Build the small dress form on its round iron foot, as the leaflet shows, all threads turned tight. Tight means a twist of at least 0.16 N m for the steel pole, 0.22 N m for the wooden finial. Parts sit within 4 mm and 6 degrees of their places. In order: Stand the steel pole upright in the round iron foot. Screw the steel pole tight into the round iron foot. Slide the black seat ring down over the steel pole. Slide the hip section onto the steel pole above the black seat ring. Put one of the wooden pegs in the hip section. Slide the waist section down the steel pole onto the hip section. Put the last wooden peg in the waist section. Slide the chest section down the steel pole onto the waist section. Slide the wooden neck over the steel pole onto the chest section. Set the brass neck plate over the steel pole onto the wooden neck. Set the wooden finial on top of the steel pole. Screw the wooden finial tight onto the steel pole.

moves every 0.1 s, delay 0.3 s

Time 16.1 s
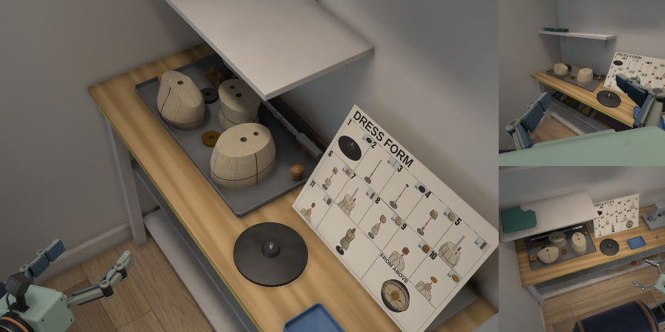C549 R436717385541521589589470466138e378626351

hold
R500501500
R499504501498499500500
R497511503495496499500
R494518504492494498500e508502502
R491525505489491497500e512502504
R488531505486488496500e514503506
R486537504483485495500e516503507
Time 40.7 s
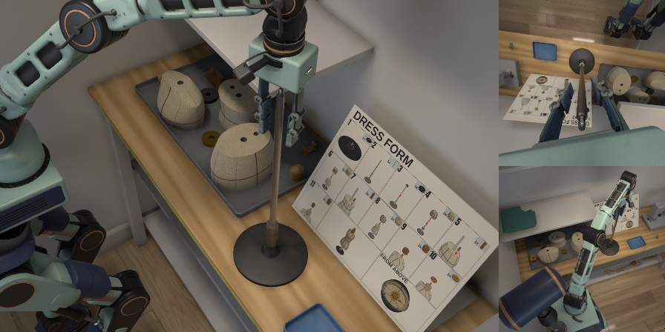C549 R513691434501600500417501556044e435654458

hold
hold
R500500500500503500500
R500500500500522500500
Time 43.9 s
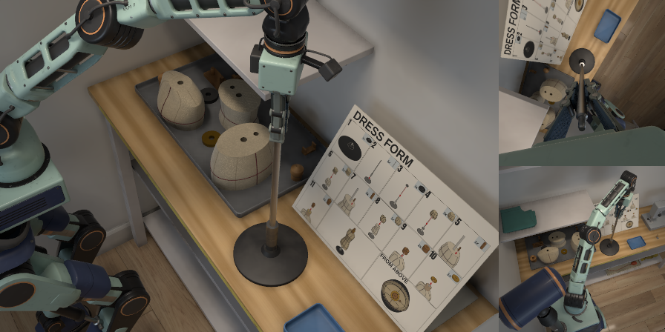C549 R514692434501600500476501403013e440659464

hold
R500500500500497500500
R500500500500478500500
R500500500500458500500
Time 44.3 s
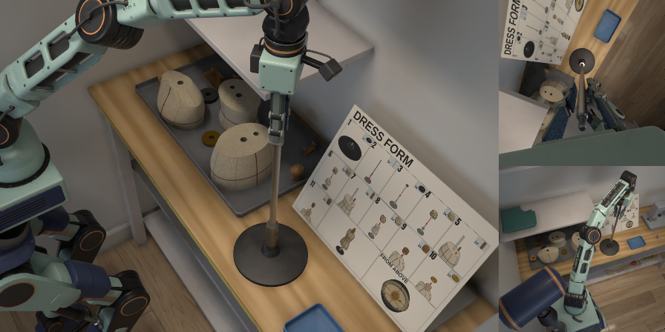C549 R514692434501600500476501403026e440659464

R500500500500449500500
R500500500500448500500e499500499
R500500500500448500500
R500500500500448500500
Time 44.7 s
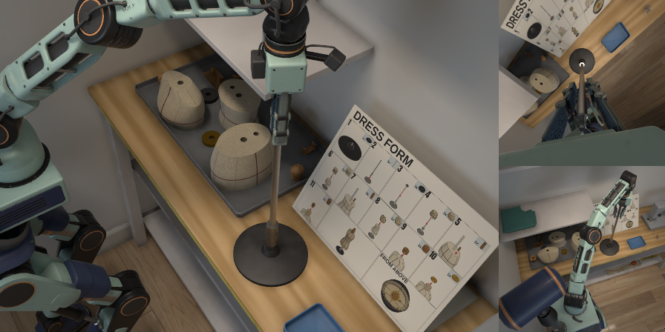C549 R514692434501600500518500402026e439658464

R500499500500448500500
R499500500500449500500
R500500500500448500500
R500500500500447500500
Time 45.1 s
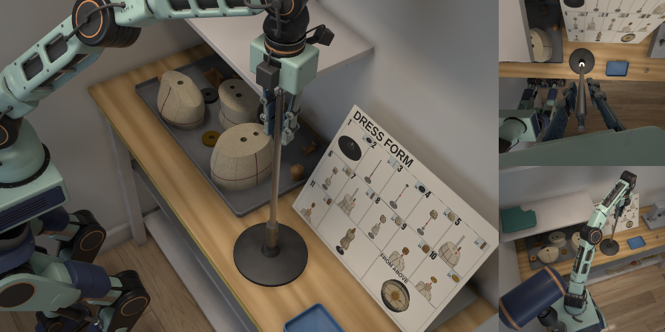C549 R514692434501600500583499444026e439658463

R500500500500448500500
R500500500500448500500
R500500500500447500500
R500500499500448500500
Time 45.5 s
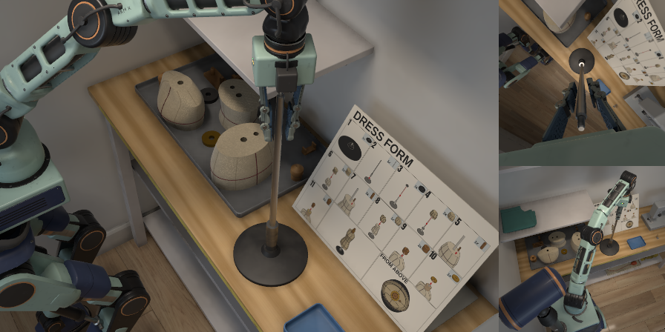C549 R514692434501600500598499519026e437656462

R500500500500448501500e501502498
R500500500500448501500
R501501501500447500500
R500500500500448500500
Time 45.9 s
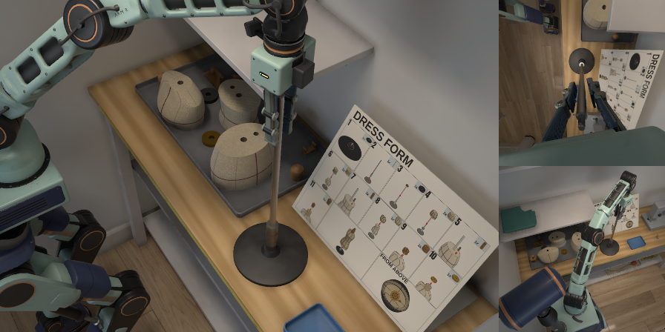C549 R513691434501600500556499583026e436655460

R499499500500448500500
R500500500500448500500
R500500500500447500500
R500500500500448500500
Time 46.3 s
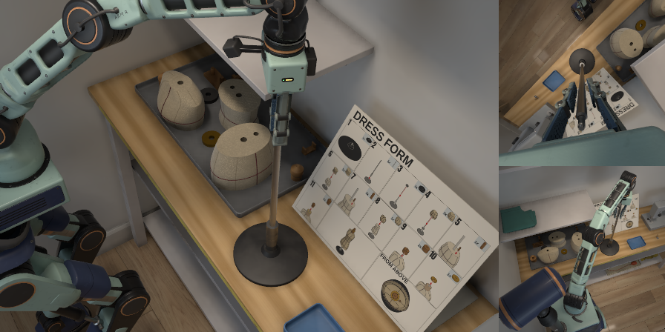C549 R514691434501600500480501598026e436655459

R500500500500448500500
R500500500500447501500
R500500500500448501500
R500501500500451500500
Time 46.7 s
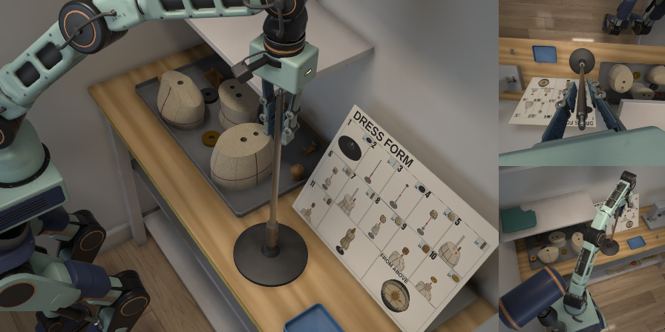C549 R514691434502600500416501554026e435654458

R499500499500469500500
R500499500
hold
hold
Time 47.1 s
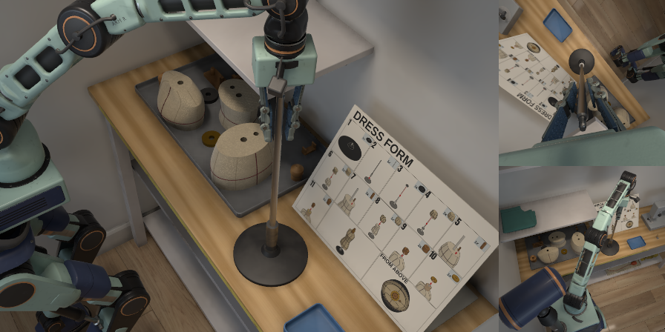C549 R513692434501600500401501484026e434654456

R500500500500500500474
hold
hold
R499500500
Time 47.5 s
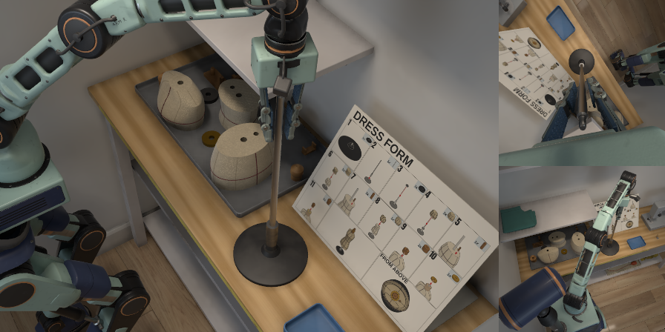C549 R514691434501600500402501481026e435655456

hold
hold
R500500500500504500500
R500500500500522500500e501501505
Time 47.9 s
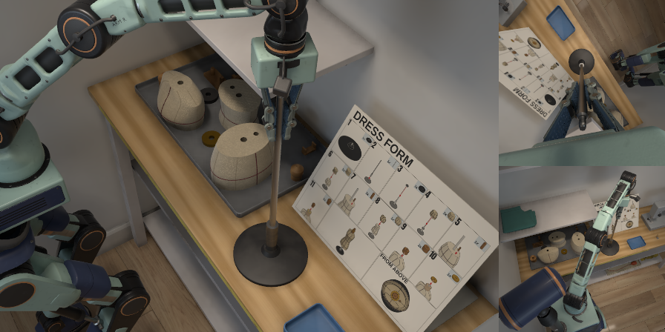C549 R513691434501600500402501480013e435654456

R500500500500541500500
R500500500500550500500
R500500500500552500500
R500500500500553500500
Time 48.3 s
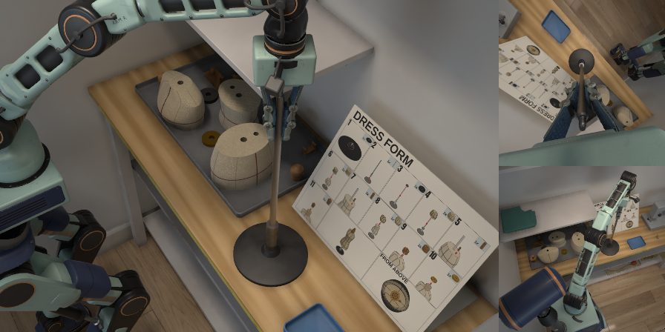C549 R513691434501600500400501503013e435654456

R500500500500552500500
R500500500499552500500
R500500500499552500500
R500500500500552500500
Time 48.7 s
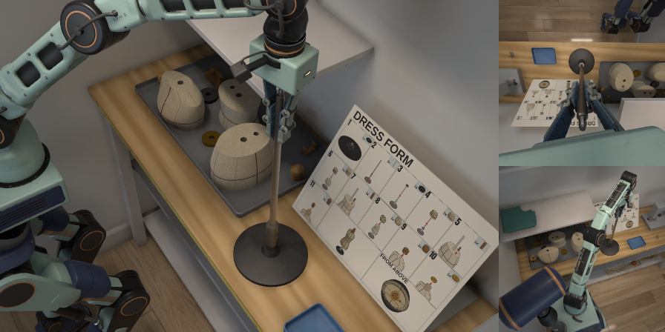C549 R513691434501600500432500573013e435655458

R500500500500552500500
R500500500500552500500
R500500500499553500500
R500500500499551500500
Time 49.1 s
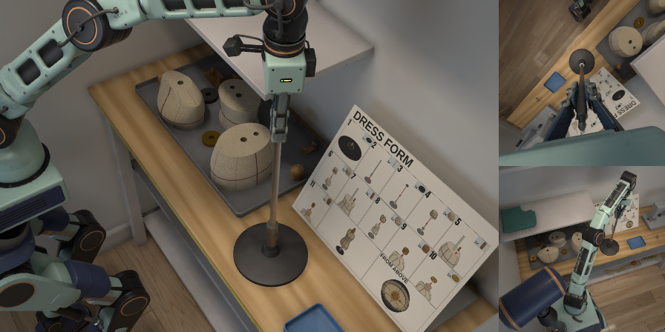C549 R513692434501600500503500600013e436655459

R500500500500551500500
R500500499500552500500e504504505
R500500500500552500500
R500500500499553500500
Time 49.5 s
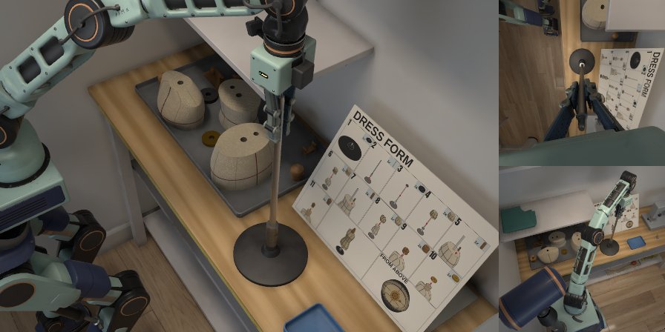C549 R513692434501600500573499568013e436655461

R500500500499553500500
R500500499499551500500
R500500499500551500500
R500500500500553500500
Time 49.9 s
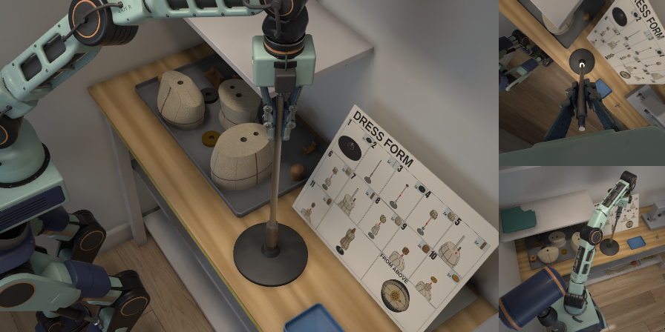C549 R513692434501600500600499496013e438657463

R500500500500553500500
R500500500500552500500
R500500500500552500500
R500500500500551500500
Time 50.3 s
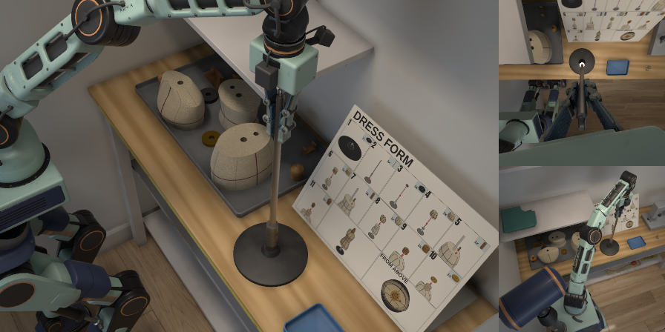C549 R514692434501600500568499427013e438657464

R500500500500548500500
R499500500500531500500
hold
hold
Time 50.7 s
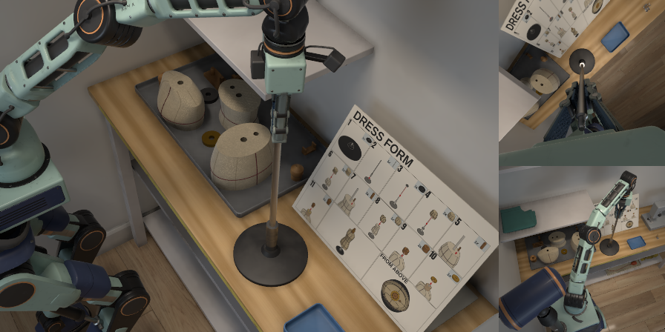C549 R514692434501600500497500400013e439658465

R500500500500500501500
hold
hold
R499500500500500500513
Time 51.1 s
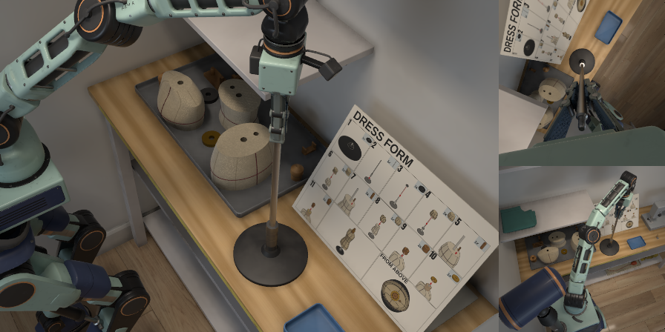C549 R514692434502600500479501402013e439658465

hold
R500500500
hold
R500500500500496500500
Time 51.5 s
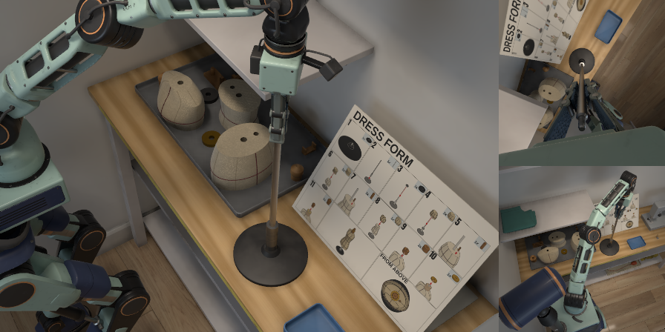C549 R513692434501600500479500402017e439659465

R500500500500478500500
R500500500500459500500
R500500500500450500500e499500500
R500500500500448500500
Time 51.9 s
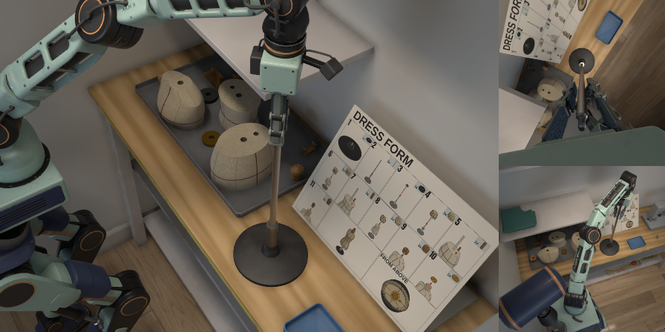C549 R513692434501600500486500401026e439659465

R500500500500448500500
R500499500500448500500
R500499500500448500500
R500500500500448500500
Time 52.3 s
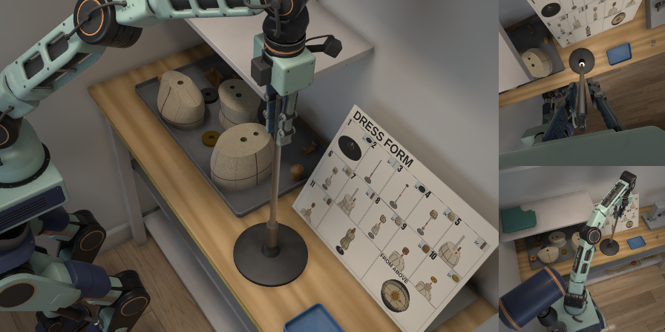C549 R514692434501600500557499418026e439658464

R500500500500449500500
R500500500501448500500
R500500500501448500500
R500500499500448500500
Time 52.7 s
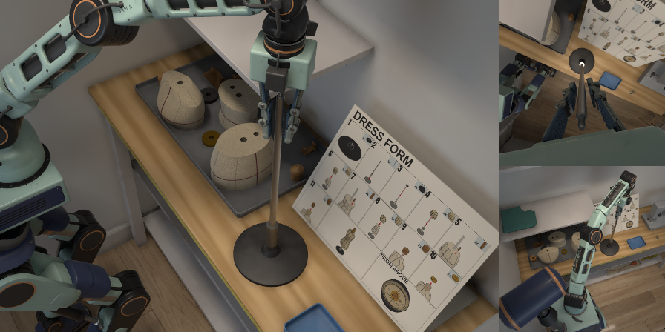C549 R514692434501600500598499482026e438657463

R500500500500449500500
R500500500500448500500
R500500500500448500500e500500500
R500500500500449500500
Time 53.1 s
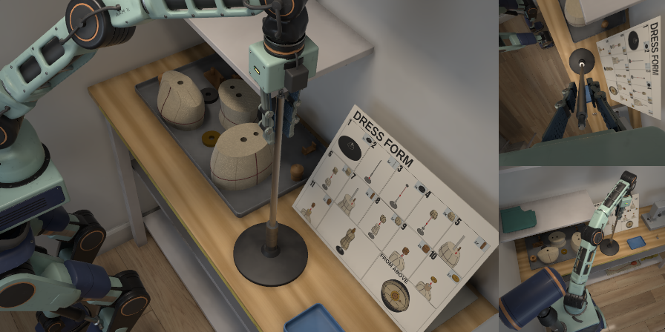C549 R513692434501600500582499557026e437656461

R500501500500448500500
R500500499500448500500
R500499500500448500500
R500500501500448500500
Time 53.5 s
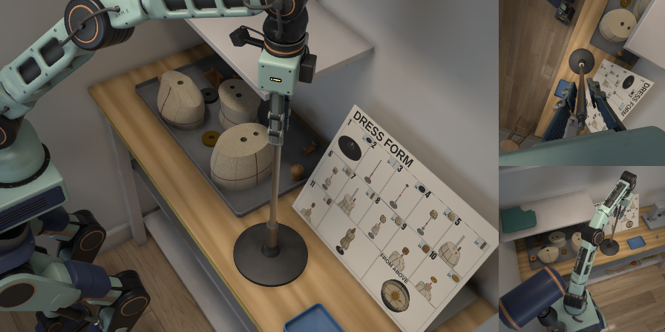C549 R514692434501600500517500598026e436656460

R500500500500449500500
R500500499500449500500
R500500500500448500500
R500500500500448500500
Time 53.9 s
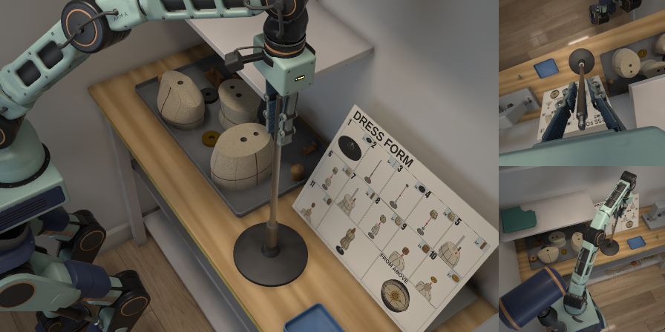C549 R513692434501600500442500582026e436655459

R500500500500448500500
R500500500500451500500
R500500500500470500500
R500500500500489500500
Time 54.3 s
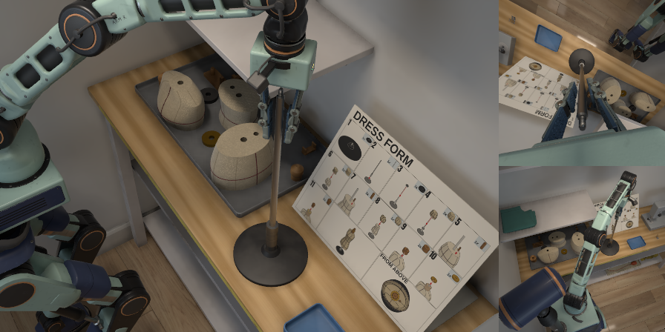C549 R513692434501600500402501518026e435655457

hold
hold
R500500501500501500474
hold
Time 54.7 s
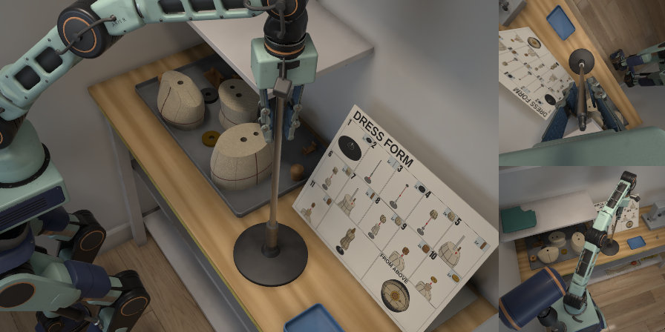C549 R514692434501600500402501480026e435654456

hold
hold
hold
hold
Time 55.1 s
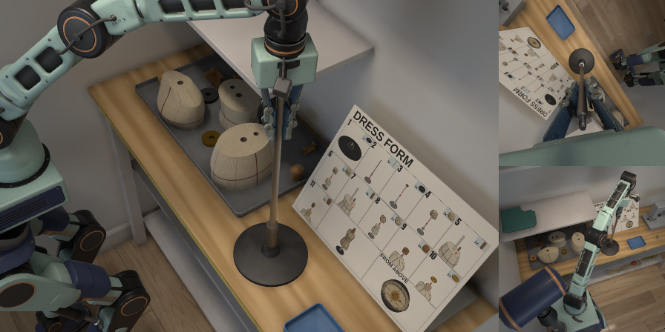C549 R514692434501600500402501481014e435654456

R500500500500503500500
R500500500500522500500
R500500500500542500500
R500500500500550500500
